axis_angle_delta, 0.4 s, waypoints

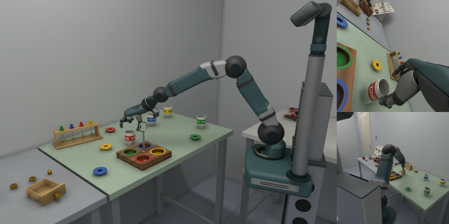R 716 116 96, 30 -13 -95, 89 39 22, 44, tips 15 7 125, 16 87 126, 6 44 74. Base. Camera 61 1293 614, 34 -89 -31, -93 -36 0

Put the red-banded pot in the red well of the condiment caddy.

position: 0.0 0.0 -3.1; rotation: 0.60 0.13 0.79 0.2; gripper: 3.9; thumb: 0.0 0.3 0.0; index: 0.0 -0.4 0.0; middle: 0.0 0.0 0.0
